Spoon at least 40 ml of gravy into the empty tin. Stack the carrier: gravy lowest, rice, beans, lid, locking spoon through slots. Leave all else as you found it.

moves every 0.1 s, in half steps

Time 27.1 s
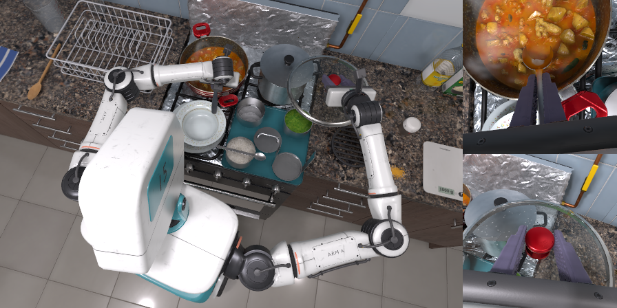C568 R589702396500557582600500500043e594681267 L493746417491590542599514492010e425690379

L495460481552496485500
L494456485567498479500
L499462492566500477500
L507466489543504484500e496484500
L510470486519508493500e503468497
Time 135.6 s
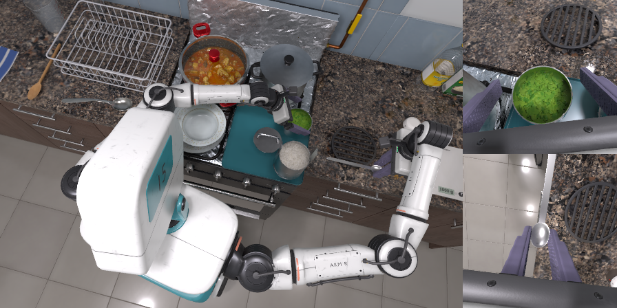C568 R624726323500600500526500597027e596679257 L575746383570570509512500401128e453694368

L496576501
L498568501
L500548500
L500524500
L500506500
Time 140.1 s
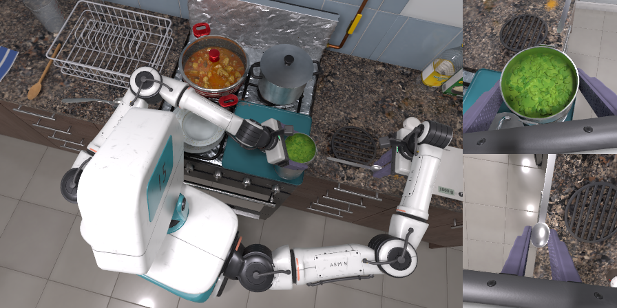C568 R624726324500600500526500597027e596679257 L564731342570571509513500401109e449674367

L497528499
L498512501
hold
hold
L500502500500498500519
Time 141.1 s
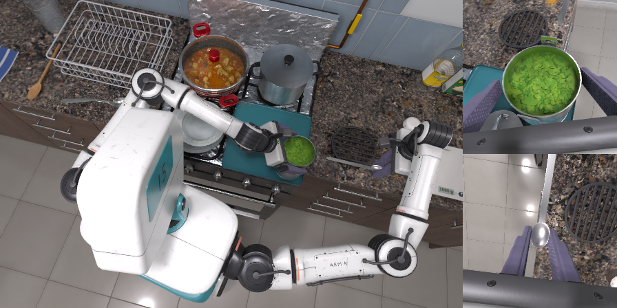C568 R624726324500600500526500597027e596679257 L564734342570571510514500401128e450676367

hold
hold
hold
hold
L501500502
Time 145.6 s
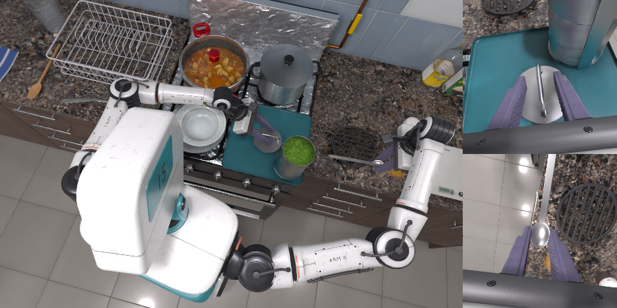C568 R626727328499600502519498598027e595679261 L546755367569571483475500403045e424703378

L500500500500500500460
L500500500500500500460
hold
L500500500500500500474
hold
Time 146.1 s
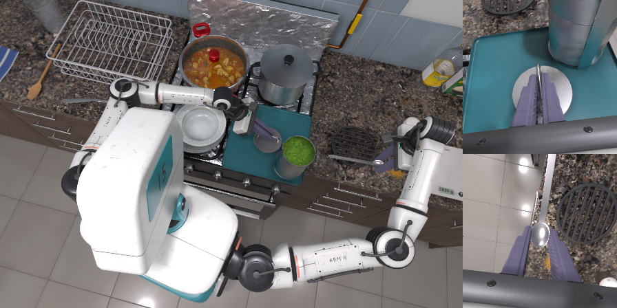C568 R626727328499600502519498598027e595679261 L546755367569571483475500403007e424703378

hold
hold
hold
hold
hold
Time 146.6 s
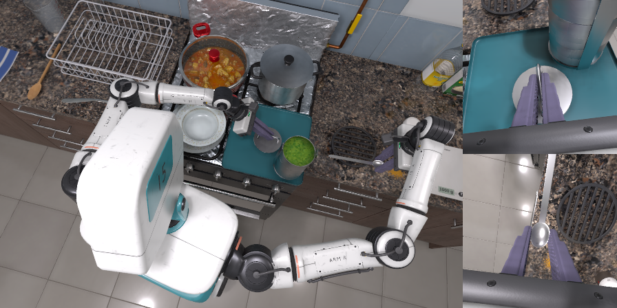C568 R626727328499600502519498598027e595679261 L546755367569571483475500403007e424703378

hold
L500482500
L500462500
L502436499500496500500
L503416501500490500500e501440504
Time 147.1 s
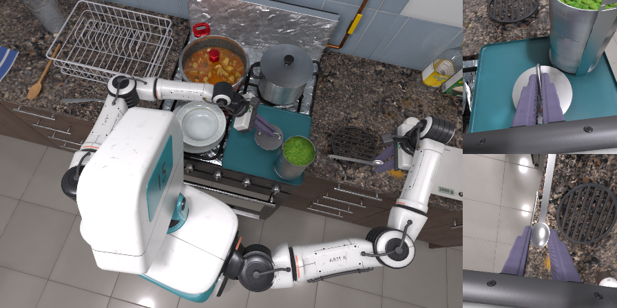C568 R626727328499600502519498598027e595679261 L546745367569571484478500403007e424699379

L501402504500482500500e499428503
L500400504500474500500
L500398506500470500500
L501400508500468500500
L503402503500466500500
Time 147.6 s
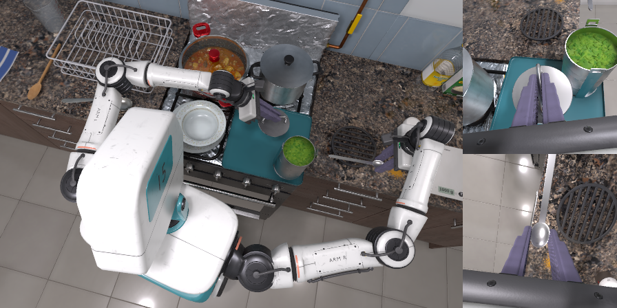C568 R626727328499600502519498598027e595679261 L546718368570571503504500400007e424678378

L507410495500466500500
L520434473500466500500
L536462453500466500500
R500500500501500502500 L546490436500470500500
L551508425499474498500
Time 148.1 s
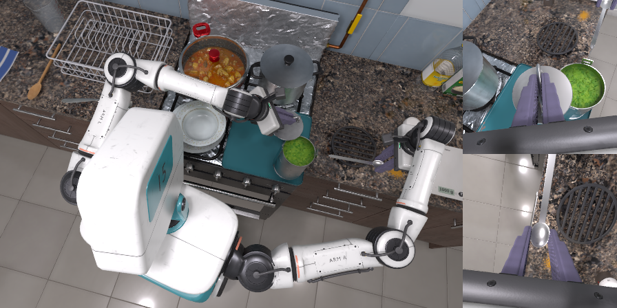C568 R626727328499600502520498598027e595679262 L555706357566571524533500406007e437662369

L551516424499476498500e583472441
L546516429500478500500
L535512444500482500500
L523506464499488498500
L511502483
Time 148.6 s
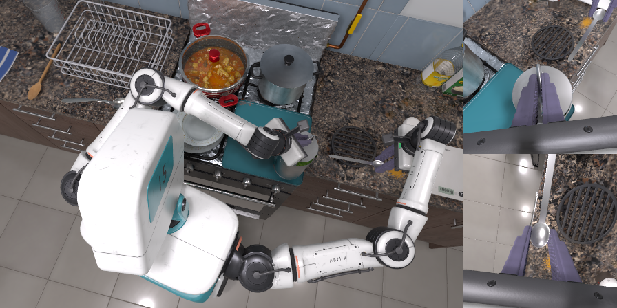C568 R626727328499600502519498598027e595679262 L564709342562571534548500412007e456657355

hold
hold
hold
L499512498
L499524496
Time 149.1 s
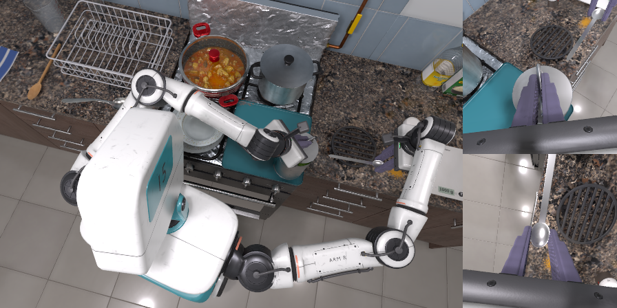C568 R626727328499600502519498598027e595679262 L564711342562571534548500412007e457658354

L499530498
L500530500
L500524500
L498518501
hold
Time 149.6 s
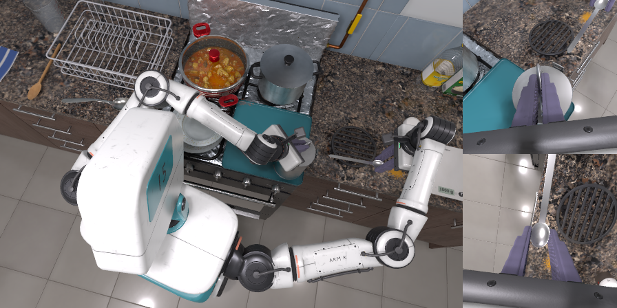C568 R626727328499600502519498598027e595679262 L564717342562570534548500412007e457661355

L500504500500500500538
hold
L500502500
hold
hold
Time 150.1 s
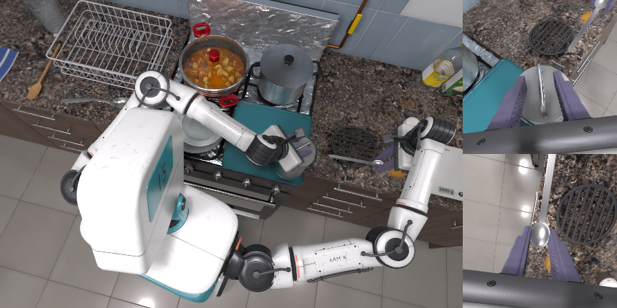C568 R626727328499600502519498598027e595679262 L564718342562571534548500412045e458661355

hold
hold
hold
L490488495
L478470491
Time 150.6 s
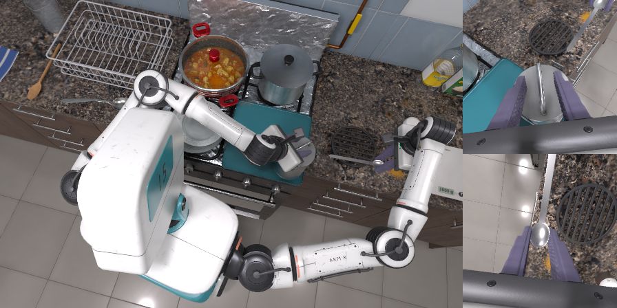C568 R626727328499600502520498598027e595679262 L563716341562571534548500412045e457660355

L461450487
L449440485500506500540
L447446501500516496540
L451460516501526491540
L457474527500532489540
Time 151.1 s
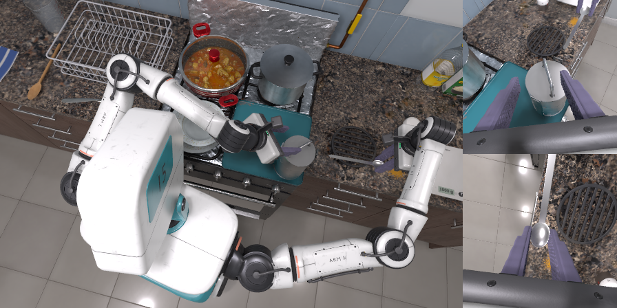C568 R626727328499600502519498598027e595679262 L550703341570567525535499406077e442655363

L460482530502534489524e407526554
L462482529502534489500
L462482529501534491500
L460484530501534491500
L460484530502532489500
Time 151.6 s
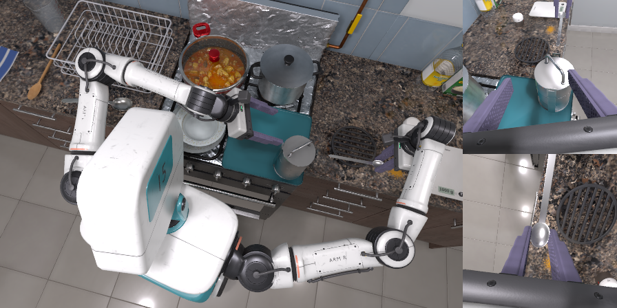C568 R626727328499600502519498598027e595679262 L539698349581559502503498400090e417665375

L461484527502532489500
L464484524501530491500
L471488519502524493500
L481492513502516495500
L491496505501508497500
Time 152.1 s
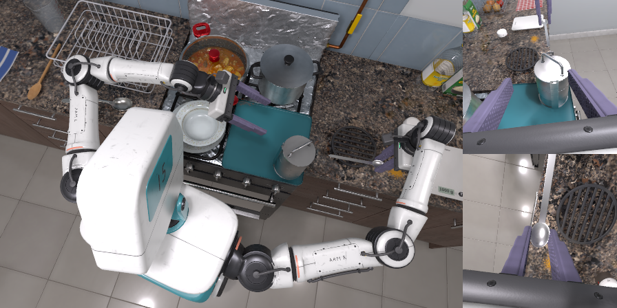C568 R626727328499600502520498598027e595679262 L531694354583553485482500402090e404677378

hold
hold
R488500502
R474500505
R470500507
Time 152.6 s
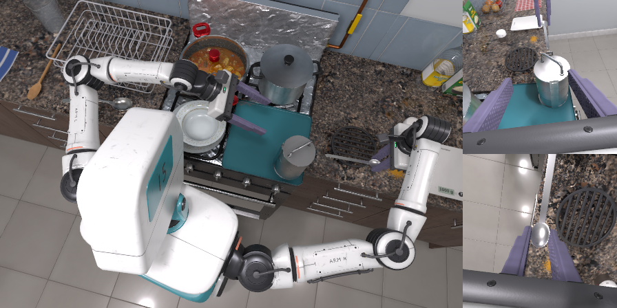C568 R623727329499600502519498598027e595679261 L531694354583553484482500402090e403677379

R472500504
R474500503
R472500506
R469498507
R465498509
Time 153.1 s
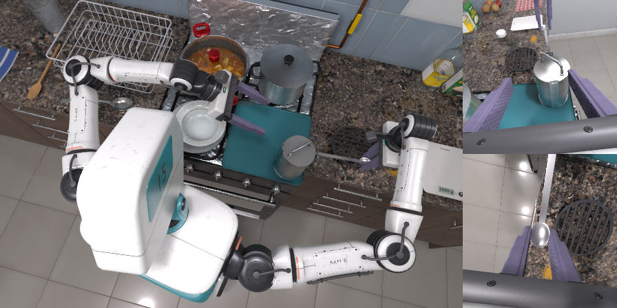C568 R615727331499600502520498598027e595679259 L531694354583553484482500402090e403677379

R452498509
R440500512
R435500514
R433498514
R435498514
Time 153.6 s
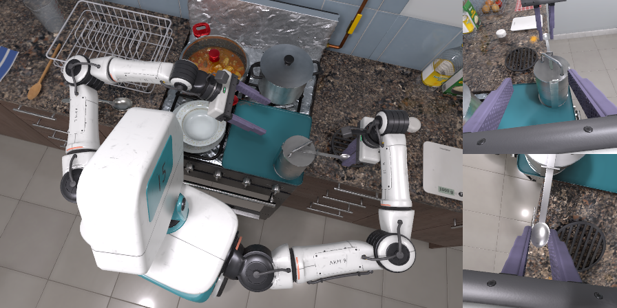C568 R598726334499600502520498598027e595680260 L531694354583553484482500402090e403677379

R438498512e497490510
R450500510
R462498508
R470500507
R474500505
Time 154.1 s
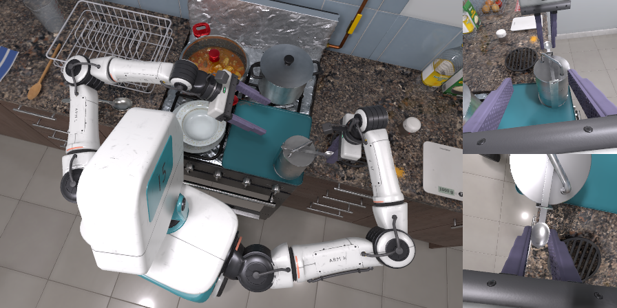C568 R587726336499600502520498598027e595678262 L531694354583553484482500402090e403677379

R476500505
R479498506
R486500503
hold
hold
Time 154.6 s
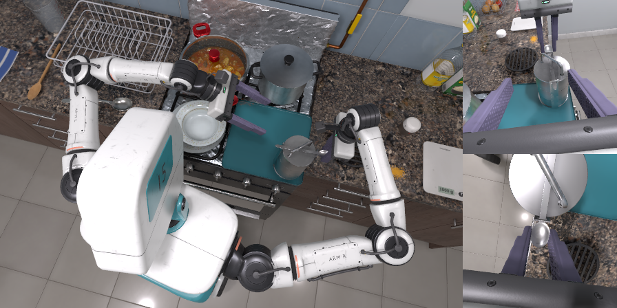C568 R583726337499600502519498598027e595678263 L531694354583553484482500402090e403677379

hold
R500500500500500500533
hold
hold
hold
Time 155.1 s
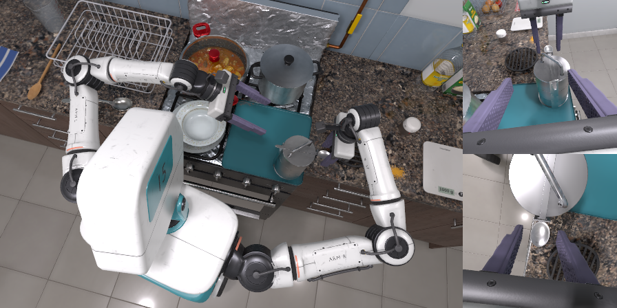C568 R583726337499600502519498598060e595678263 L531694354583553484482500402090e403677379

hold
hold
R504490500
R512476498
R524462495501502502540
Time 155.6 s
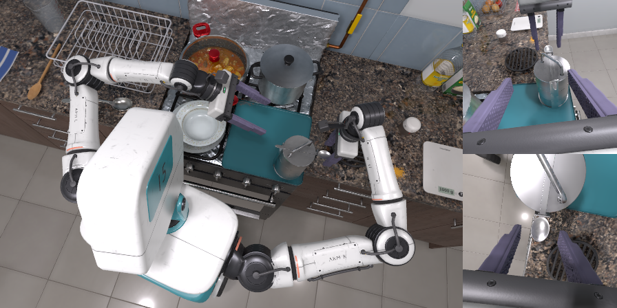C568 R585723336498600502520498598060e595677263 L531694354583553484482500402090e403677379

R538450492503506507500
R548452491504510516500
R552468489506514523500
R552484491508516527500 L501500502
R552488491508518527500
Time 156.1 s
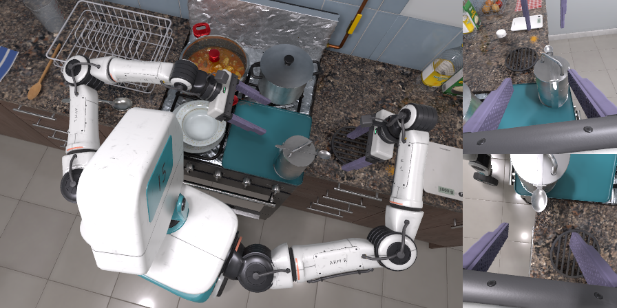C568 R598713334480598509532498595100e595677261 L531694354583553484482500402090e403677379

R550488492508518527500
R548486493509516524500
R542488493508514521500
R530492495504510516500
R516496498501506508500
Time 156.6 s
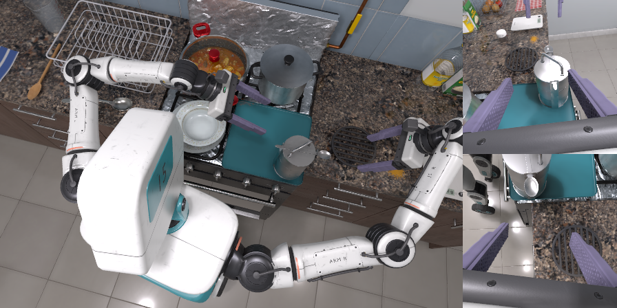C568 R609710332462591518544500590100e595678263 L531694355583553484482500402090e403678379

R506498500501502502500
hold
hold
hold
hold
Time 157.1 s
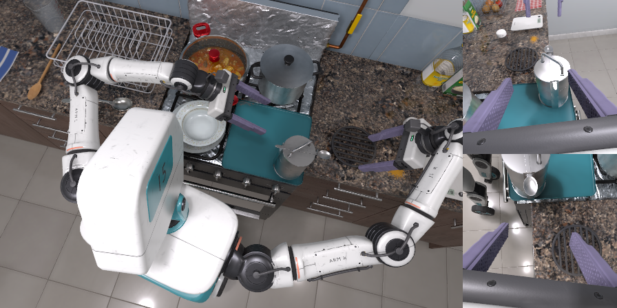C568 R609710332462591518544500590100e595678263 L531694355583553484482500402090e403678379

hold
hold
hold
hold
hold
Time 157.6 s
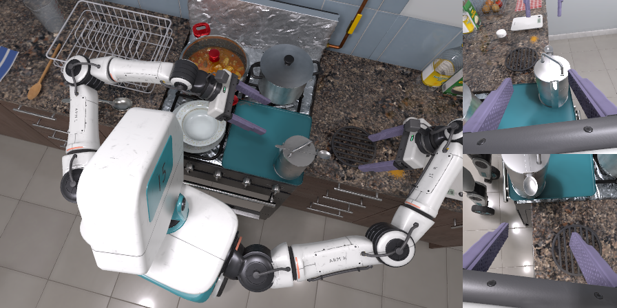C568 R609710332462591518544500590100e595677263 L531694355583553484482500402090e403678379

hold
hold
hold
hold
hold
